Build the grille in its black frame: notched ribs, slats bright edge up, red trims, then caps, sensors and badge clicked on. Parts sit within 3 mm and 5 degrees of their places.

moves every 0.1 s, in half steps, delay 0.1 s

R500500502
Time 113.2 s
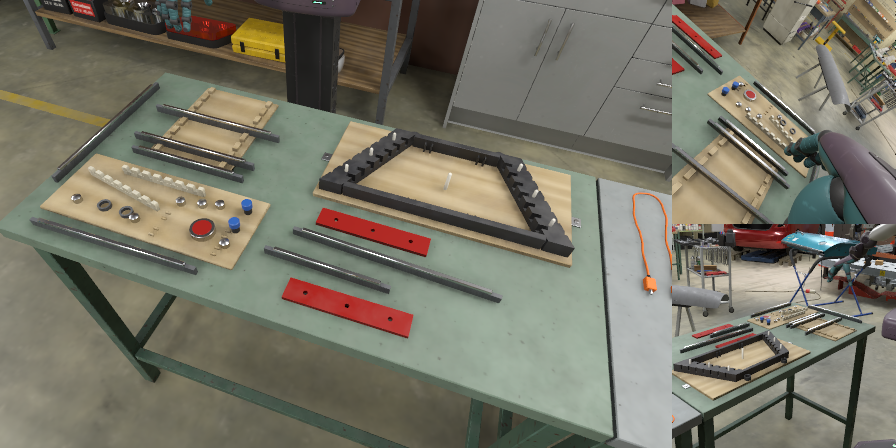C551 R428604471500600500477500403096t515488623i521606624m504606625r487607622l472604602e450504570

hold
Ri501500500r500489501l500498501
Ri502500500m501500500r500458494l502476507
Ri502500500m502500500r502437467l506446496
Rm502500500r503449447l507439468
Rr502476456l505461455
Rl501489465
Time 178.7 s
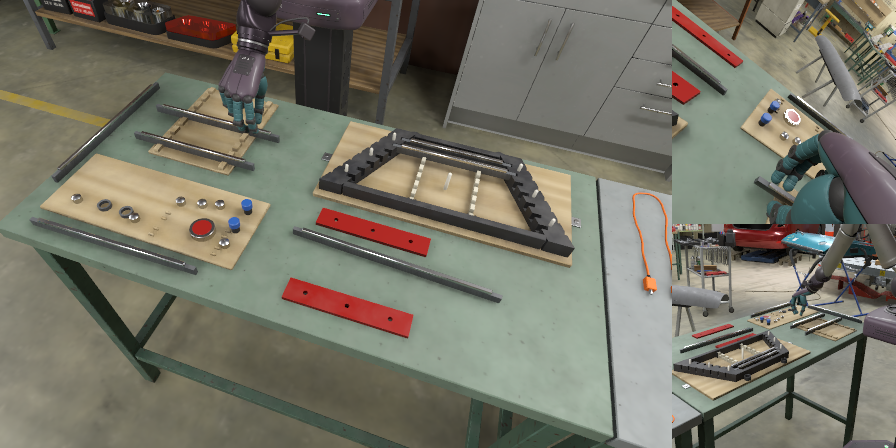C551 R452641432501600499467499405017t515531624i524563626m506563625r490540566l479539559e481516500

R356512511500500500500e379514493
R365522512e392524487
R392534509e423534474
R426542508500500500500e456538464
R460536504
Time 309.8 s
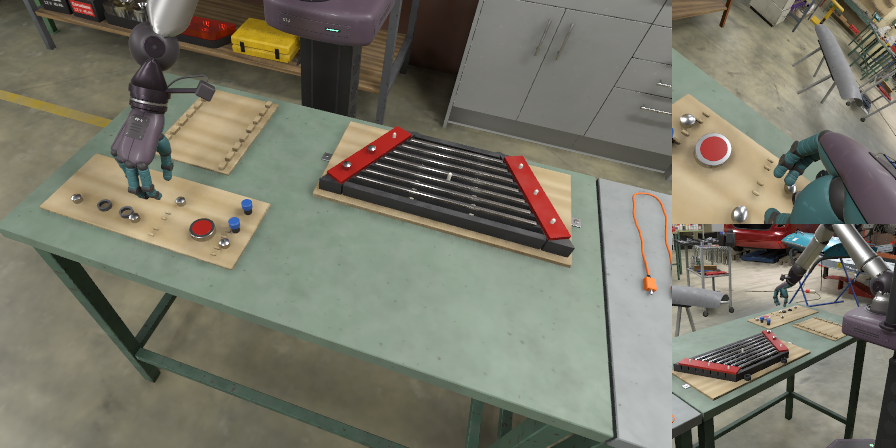C551 R414648390500600504468504406031t515524624i524570625m506570625r490541566l479539560e459534466

R431550477500500500500
R461546488
R481530496
hold
hold
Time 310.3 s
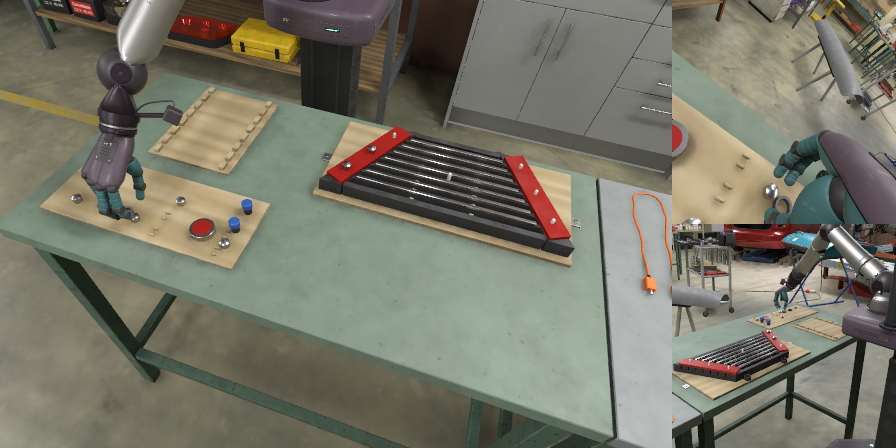C551 R404656386500600505468505406031t515524624i524570625m506570625r490541566l479539560e452544462

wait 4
R502500502
hold
hold
R502498502
hold
hold
R500500500498500500500
R498504500
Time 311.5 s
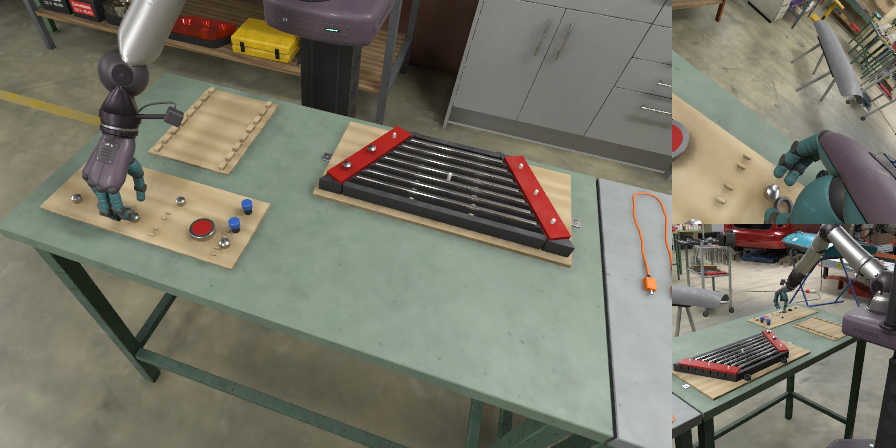C551 R405656386500600504468504406031t515524624i524570625m506570625r490541566l479539560e452544462

R498506498496500500500
R496508498496500500500
R496508498496500500500
R498510498496500500500
R498510500
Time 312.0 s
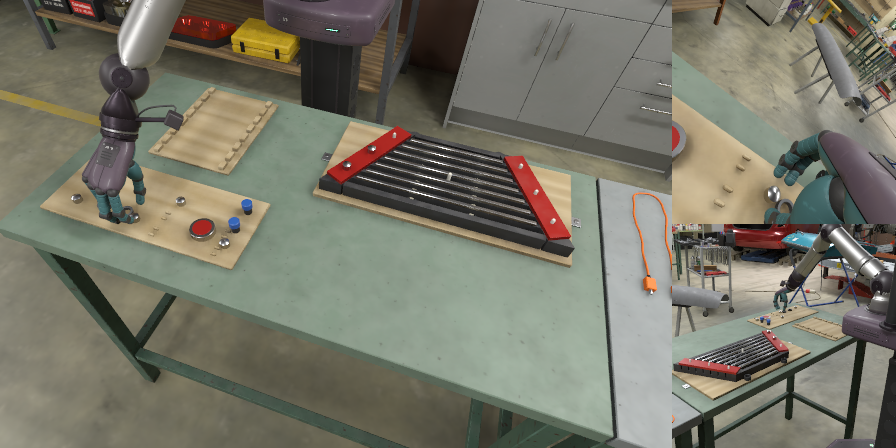C551 R404658385500600502468502405031t515524624i524570625m506570625r490541566l479539560e450545463

R498510500496500500500
R500508500
R500508500
R500510500
R498510502
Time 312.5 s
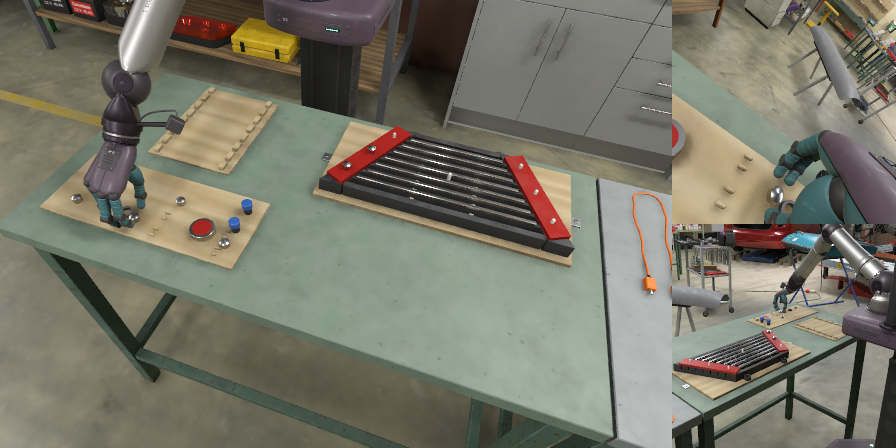C551 R404660385500600500468500405031t515524624i524570625m506570625r490541566l479539560e447546463

hold
R500502502
hold
hold
Rt500505500i500496500m500496500
R500500502498500498500
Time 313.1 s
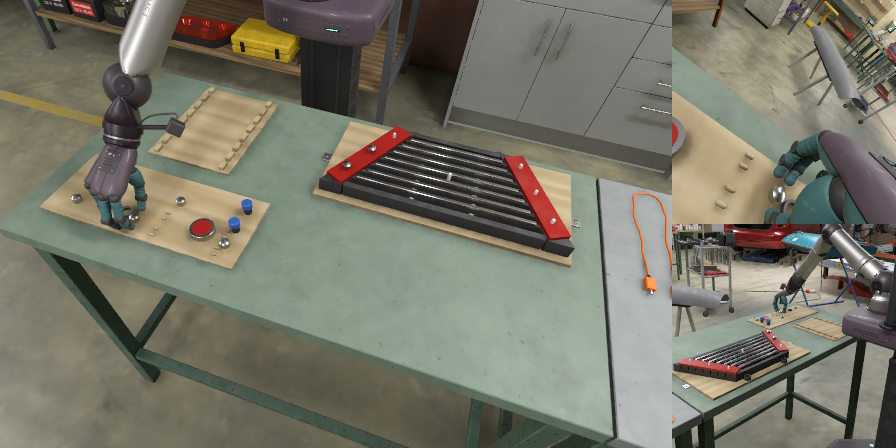C551 R404661385500600500468500405030t515524624i524569625m506569625r490541566l479539560e447547463

Ri500496500m500496500
R500500502t500504500i500495500m500496500
R502500502500500500500t500504500m500496500
Ri500495500m500496500
Rt500504500i500495500m500496500
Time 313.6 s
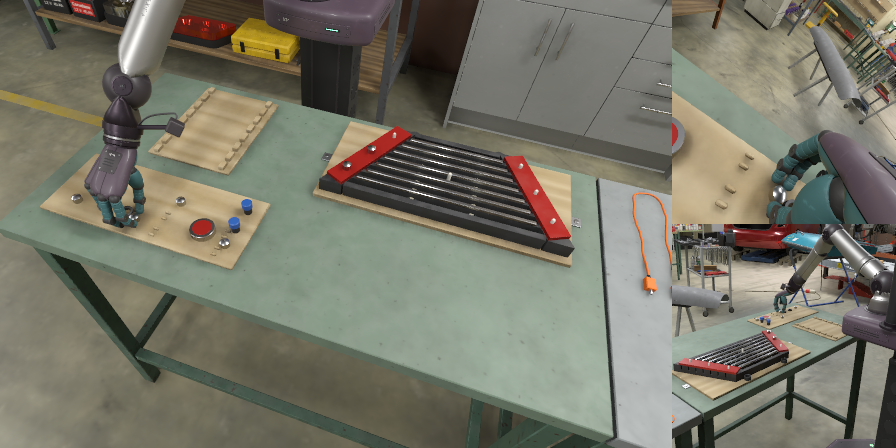C551 R404661385500600500468500405016t515531624i524562625m506562625r490541566l479539560e446547463

Rt500504500i500495500m500496500
Rt500499500i500495500m500501500
Rt500501500i500499500m500499500
R500488502t501507498i499498499m500497499r500500499l500500499
R500472502t501513496i499497498m500495498r500500497l500500497
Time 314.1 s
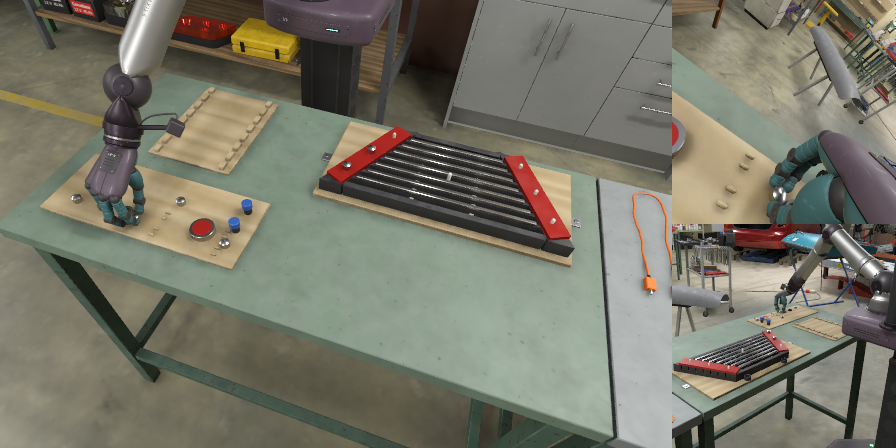C551 R404661385500600500468500405012t515532625i524558626m506561625r490541566l479539560e446547463

R502442502t501510497m500496498e523468508
R507412505t501509497i499496498m500495498r500500497l501500497
R526400513r500500497l501500498
R559408528l501500498
R591430541i499496499r500500497l500500498
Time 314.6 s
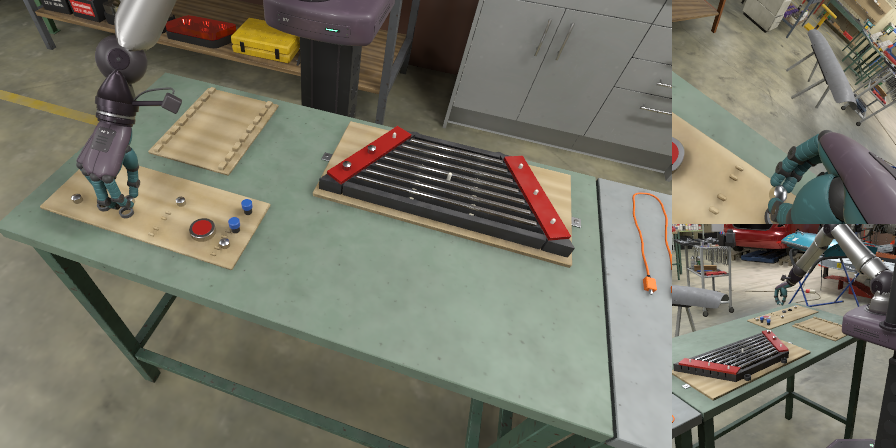C551 R408645386500600499468499405010t515534624i524558625m507560625r491540561l479540555e454536467

R614456550
R625476555t501511497i499495499m499494498r499500497l500500498e549434547
R629490557t501512496i499494498m499493497l500501498e539442546
R631496559t501513496r500501498
R631498559i499494498l500501498
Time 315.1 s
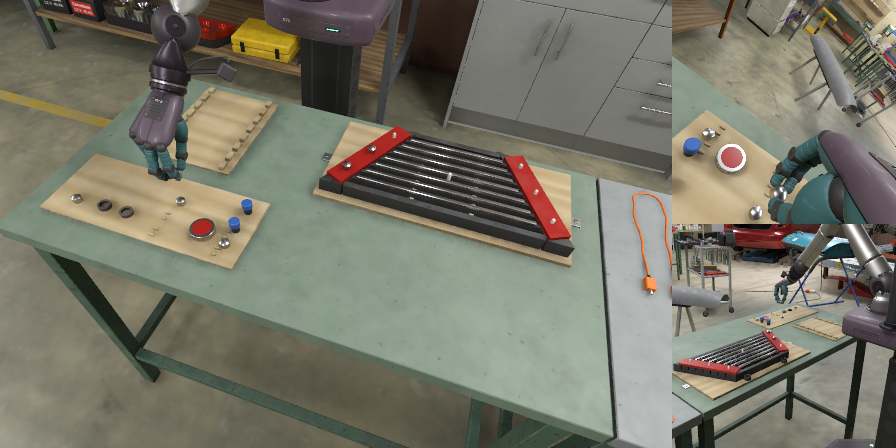C551 R432640397500600499467499405010t515534624i524558625m506560625r490540558l479540552e464522477

R631500559
R631500559r499501499l500501499e536468534
R631500559e543472530
R631500559
R629500559t501512496r500502499
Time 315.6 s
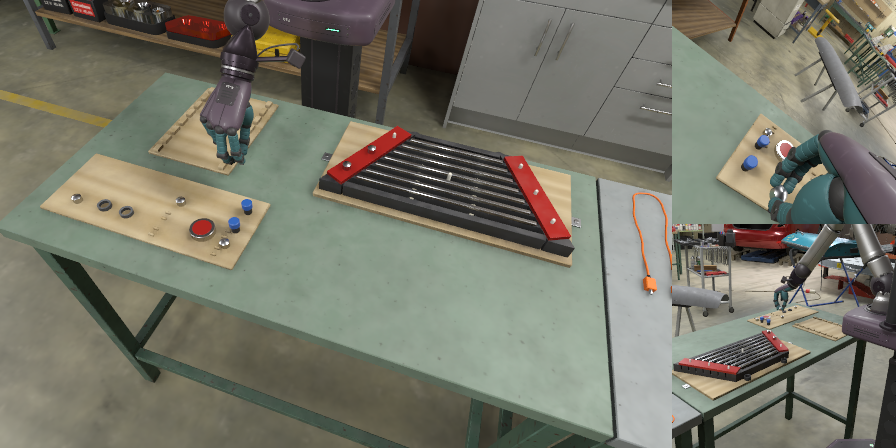C551 R460640408500600499467499405010t515535624i524558625m506560625r490542556l478542551e470515485

R629500559
R629500559
R629500559
R629500559e558488514
R629500559
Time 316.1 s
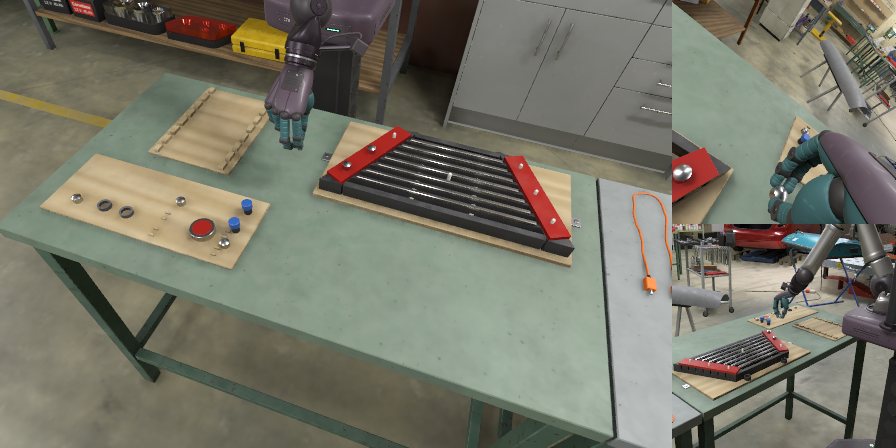C551 R486640420500600499467499405010t515535624i524558625m506560625r490543556l478542551e480511489

R629500559
R629500559
R629500559
R629500559
R627506557
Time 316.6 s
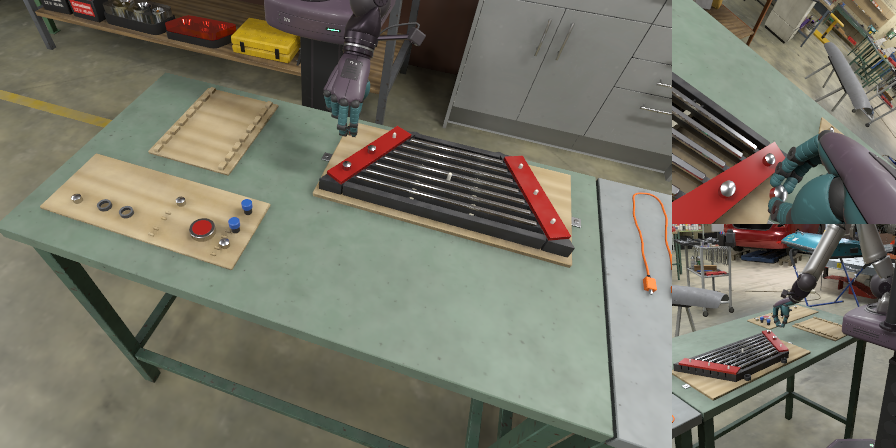C551 R513640432500600499467499405009t515535624i524558625m506560625r490543556l478542551e491510490

R621512556
R602522548
R572532535
R543532522
R519522510t499507498i499496499m500495498
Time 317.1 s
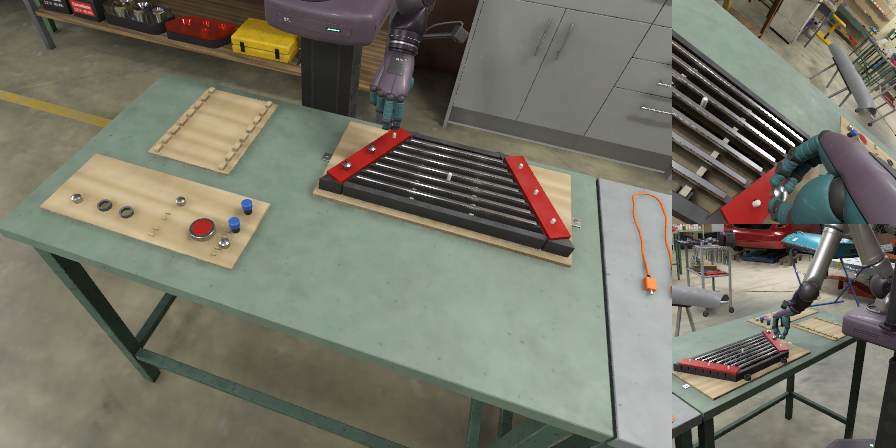C551 R533645440500600500467500405009t515535624i524558625m506560625r490543556l478542551e501515485

R507510505
hold
Rt500508498
hold
hold
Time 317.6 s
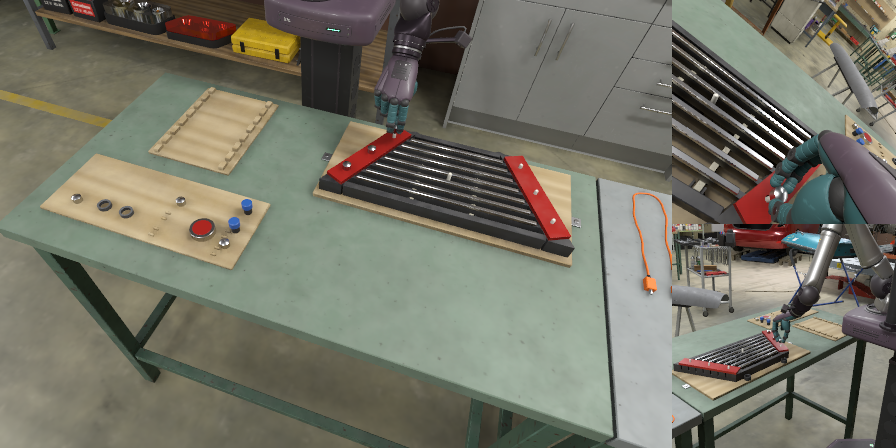C551 R534646441500600500468500405010t514534624i524558625m506560625r490543556l478542551e502516484

hold
hold
R496498502
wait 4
R500500502
R502504504
R502510504
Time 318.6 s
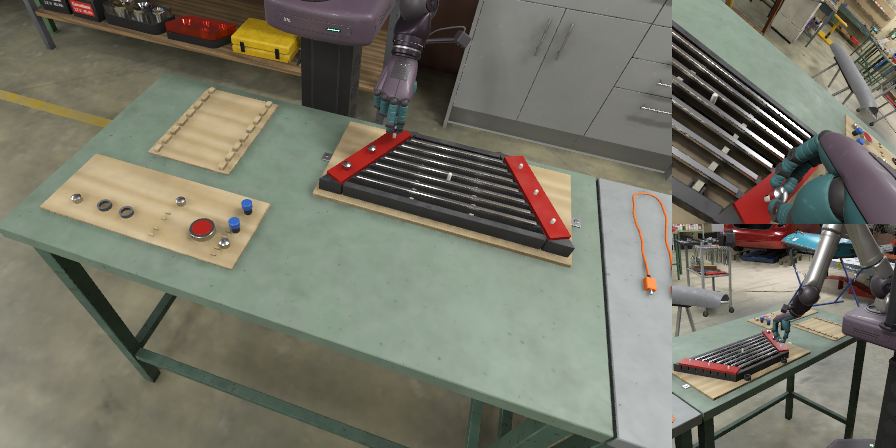C551 R533646441500600500468500405010t514534624i524558625m506560625r490543556l478542551e502516484

R502512504
R500514502
R500514502
R498514502500500500500t502509498
hold
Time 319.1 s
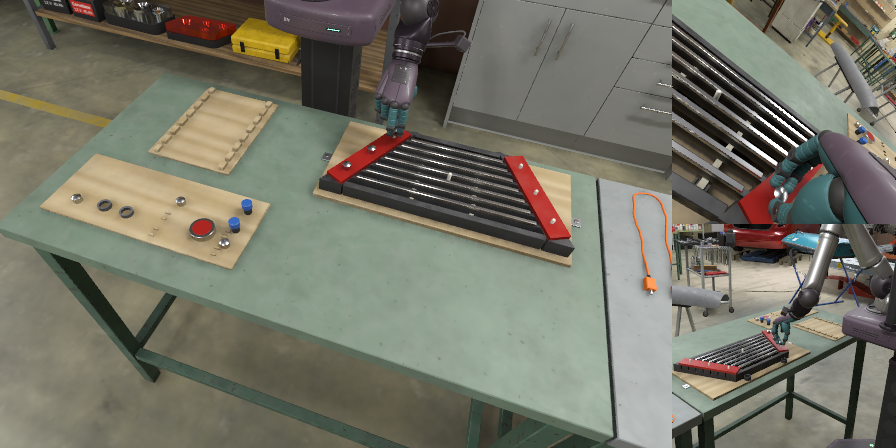C551 R534649441500600500467500405010t514534624i524558625m506560625r490543556l478542551e504518481

hold
hold
hold
Rt500505499i500498499m500497499
Rt500501500i500499500m500499500
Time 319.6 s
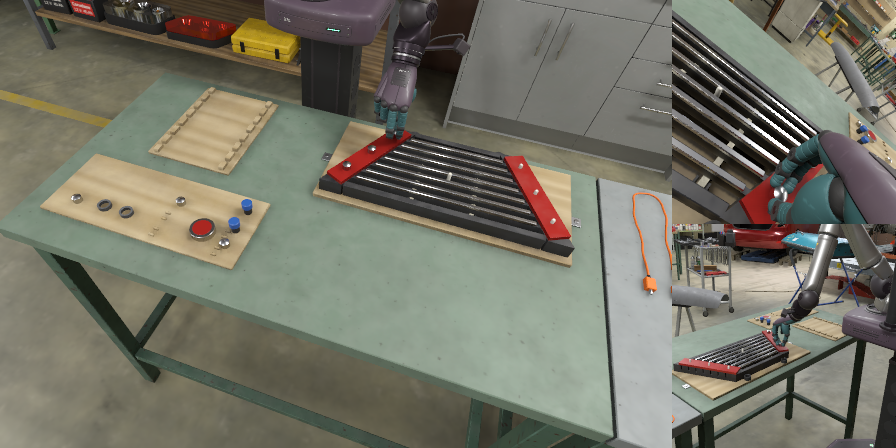C551 R534650441500600500468500405010t515534624i524558625m506560625r490543556l478542551e504518481

Rt500498500i500502500m500502500
Rt500496500i500504500m500504500
Rt500492500i500511500m500509500r500499502l500499501
Rm500509500r500498504l500499504
Ri500506500m500504500r500496505l500499503
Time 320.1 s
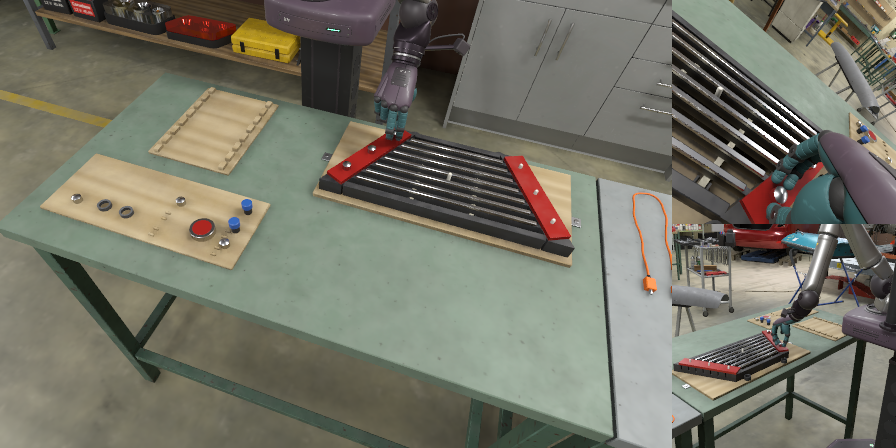C551 R534650441500600500468500405027t514526625i524567625m506568625r490542558l478541552e504518481

Rr500499506l501499505
Rt501500500r500500504l500500503
Rr500501503l500500503
R498492504r500500502l500500502
R499480506r500500502
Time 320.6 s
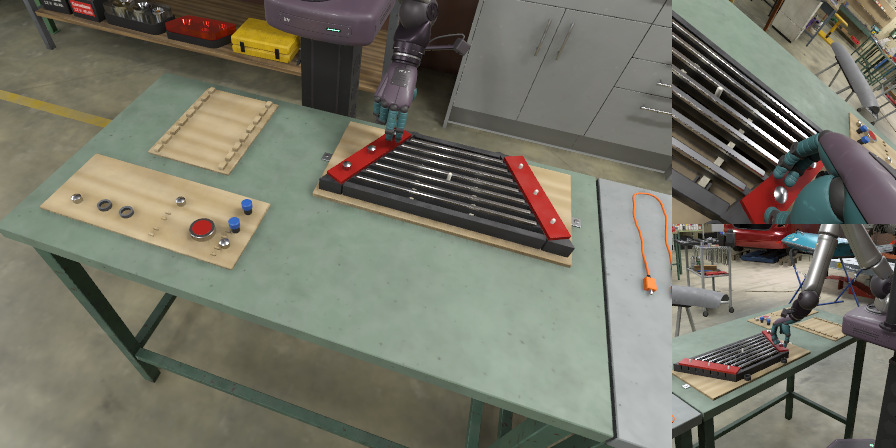C551 R534650441500600500468500405029t515525625i524569625m506569625r490541564l478540558e504518481

R497472514
R495478527r500500501
R494492535l501499501
R495512531
R498524522
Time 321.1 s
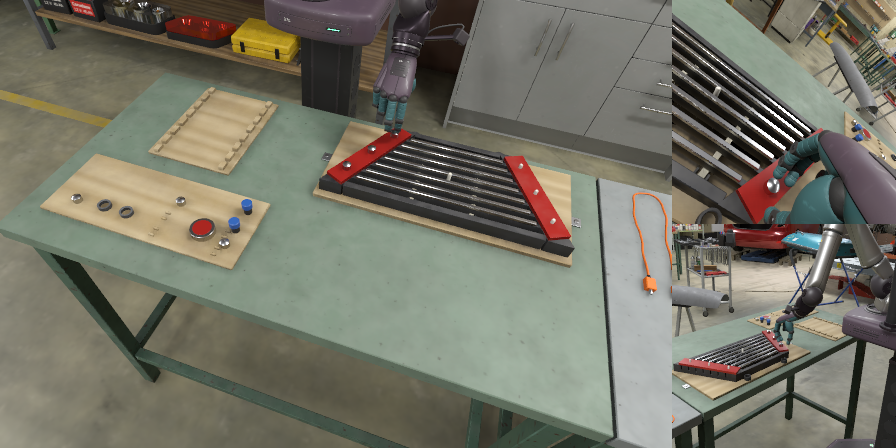C551 R533647446500600500468500405029t515525625i524569625m506569625r490541566l479539559e503516485

R497530512
R497532510
hold
Ri499494500
Ri498493500
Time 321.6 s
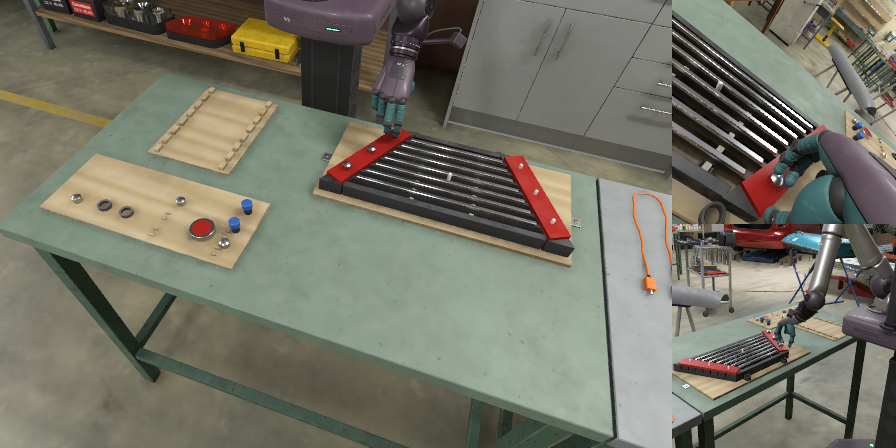C551 R533649446500600497467497405031t515525625i525573625m506569625r490541566l479539559e505517483

Ri498493500
Ri498492500
R497516510t500499499m500501500
R493498509i498491500
R484476504t500499500
R452466485i498491500
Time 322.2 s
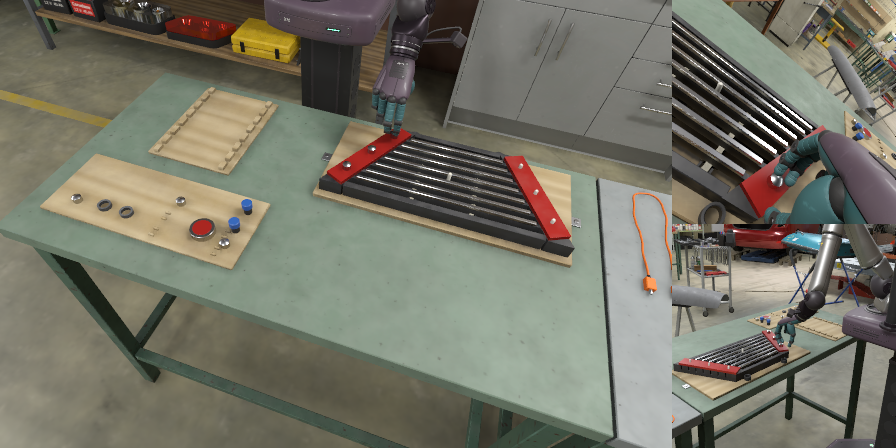C551 R533648446500600498468498405032t515524624i524572626m506570625r490541566l479539559e504516484

R416464463i499491499
R388470446i501500500
R375482437502500500500i501505500
R370492435i501506500
R369498438
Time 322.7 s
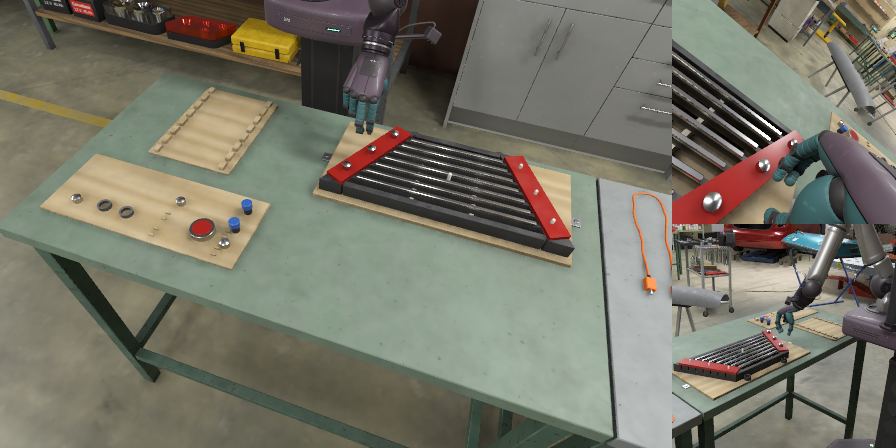C551 R512643435500600500468500405030t515524625i523568625m506570625r490541566l479539559e492511489

R367500438
R365500440
R363500442500500500500
R364500446
R362500448
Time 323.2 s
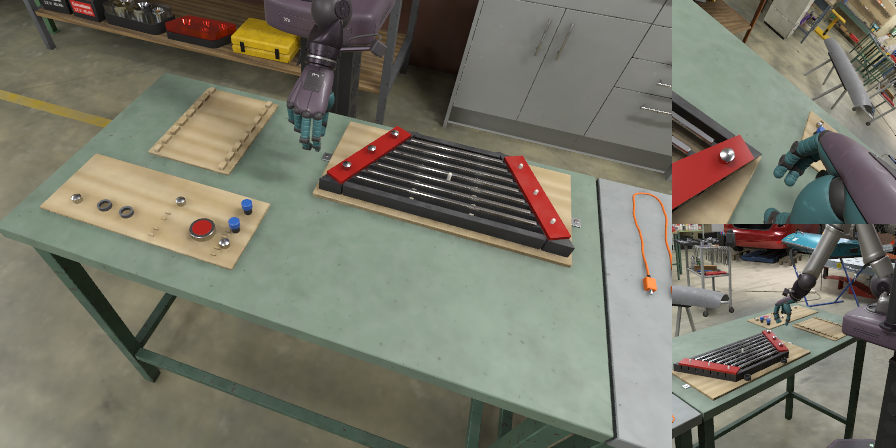C551 R485643422500600501468501405031t515524625i524570625m506570625r490541566l479539559e480512486

R362500450500500502500
R360498454
R359498457
R357498459500500500500
R357500463
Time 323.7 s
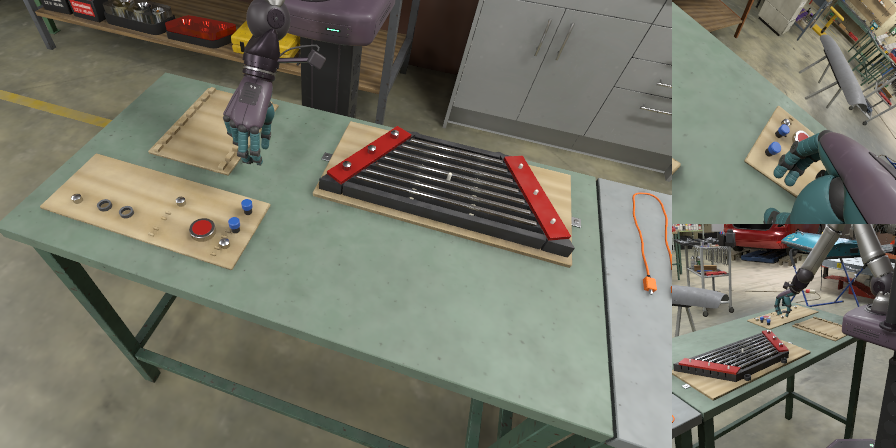C551 R456644411500600502468501405031t515524625i524570625m506570625r490541566l479539559e467516484

R356500465
R356500469500502500500
R356498471
R357498475e446536484
R355498477500500500500e442540486
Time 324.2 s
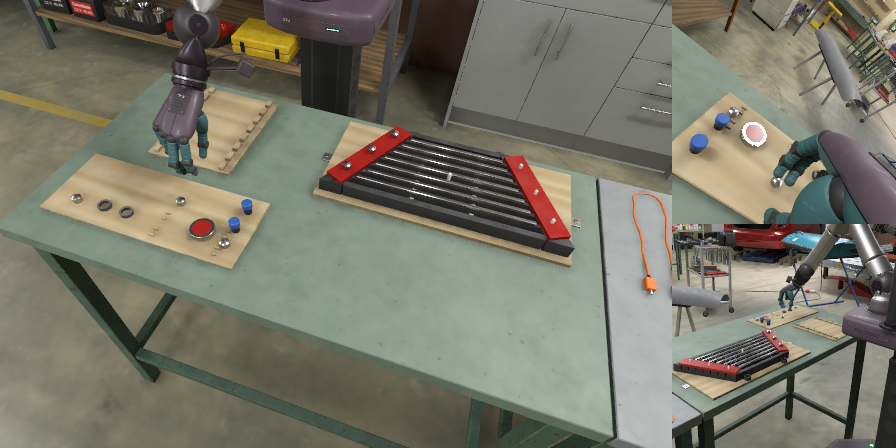C551 R427644404500600502467502405031t515524625i524570625m506570625r490541566l479539559e455522480

R355498479e440544484
R353498483e442548484
R356498485e444552482
R354502487500500502500e449560475
R356506487
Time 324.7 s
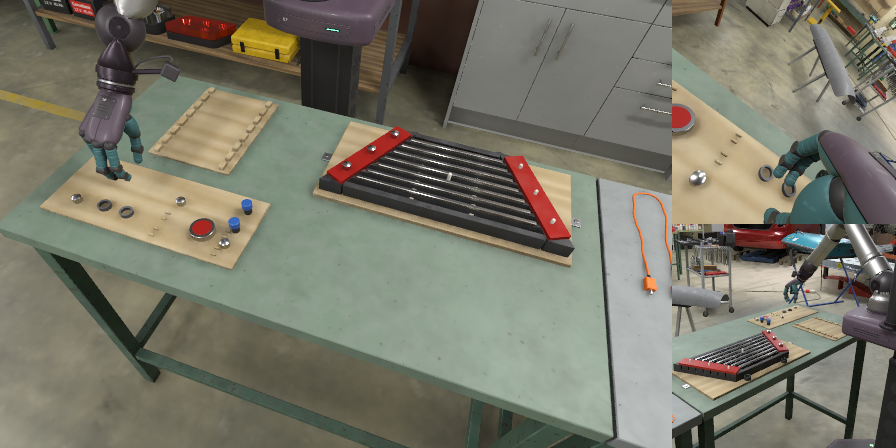C551 R397644399500600503468503405031t515524625i524570625m506570625r490541566l479539559e444532477

R362518488
R372532491
R403546496
R438550499
R470538501
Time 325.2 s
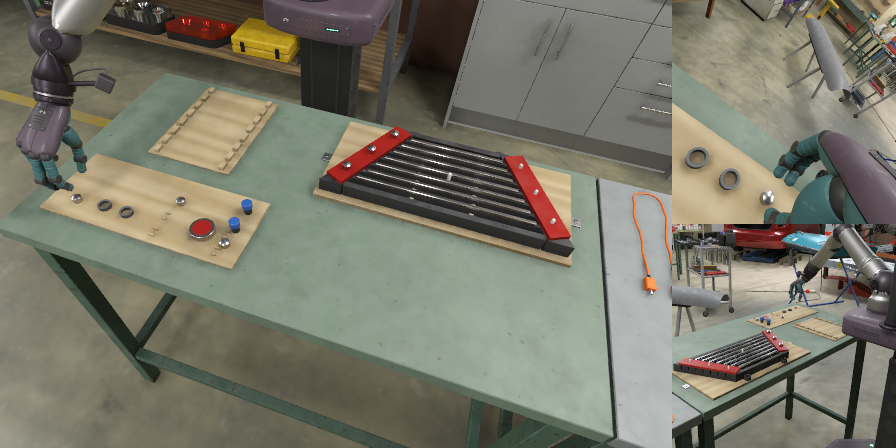C551 R373651397500600503468503405031t515524625i524570625m506570625r490541566l479539559e433548472

hold
R498508502
hold
hold
hold
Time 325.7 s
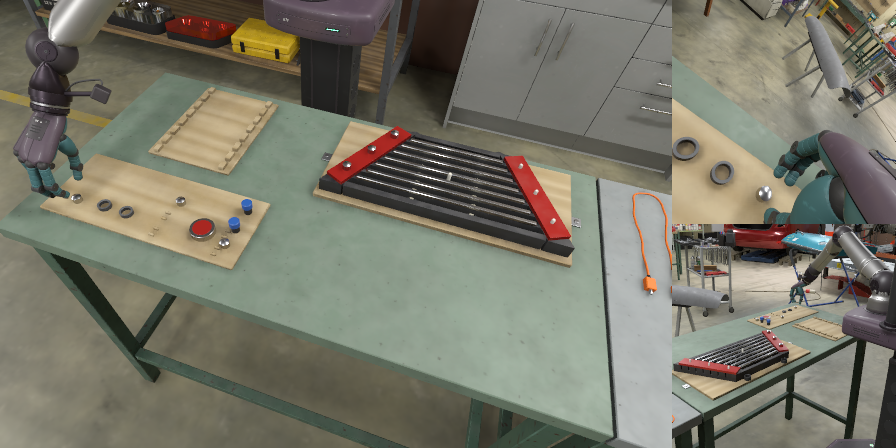C551 R372654397500600503468503405031t515524625i524570625m506570625r490541566l479539559e431551472

hold
hold
R504496502
hold
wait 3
R502516498498500500500e486514503
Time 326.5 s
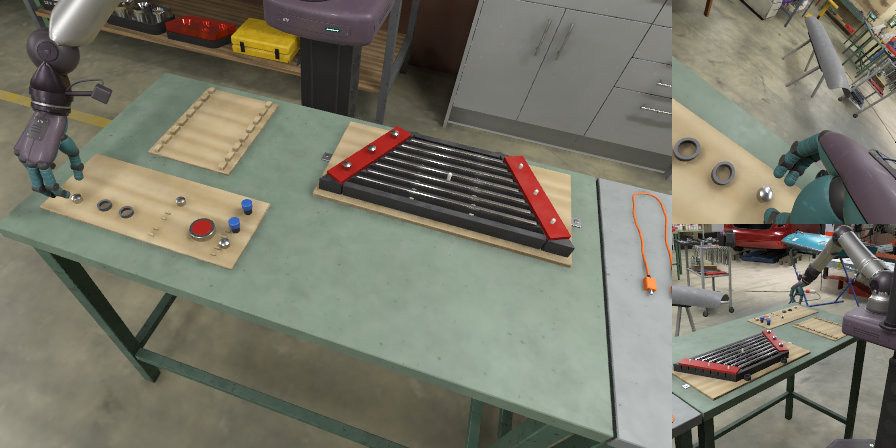C551 R372654397500600503468503405031t515524625i524570625m506570625r490541566l479539559e432550472

R504532496494500499500
R504542496
R504538498
R502526500
hold
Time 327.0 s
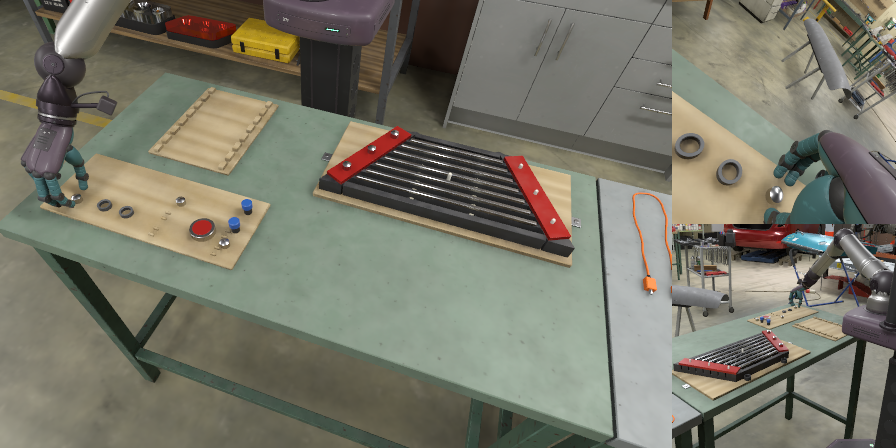C551 R372660396500600500468501405031t515524625i524570625m506570625r490541566l479539559e428555473

hold
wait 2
Rt500506500i500495500m500495500
R502498500498502500500
Rt500506500i500495500m500495500
Rt500505500i500495500m500495500
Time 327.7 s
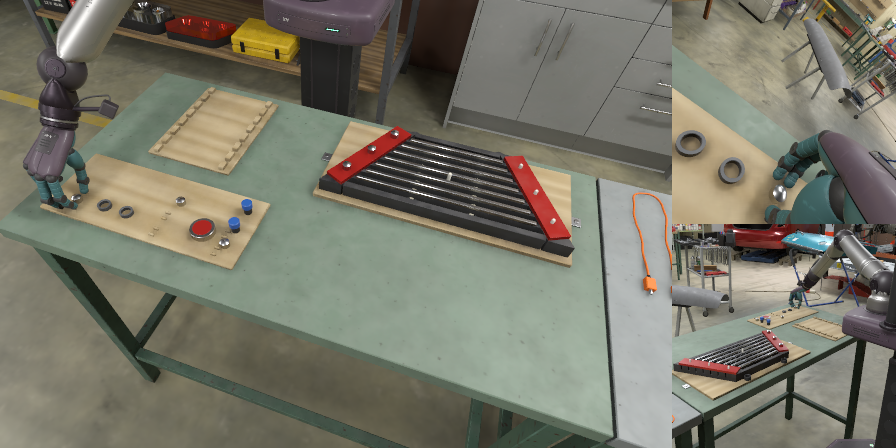C551 R372661396500600500467500405022t515529625i524565625m506565625r490541566l479539559e428555473

Rt500504500i500495500m500495500
Rt500505500i500495500m500495500
Rt500505500i500495500m500495500
Rt500500499i500495500m501500500
Rt500502499i500498500m500499499
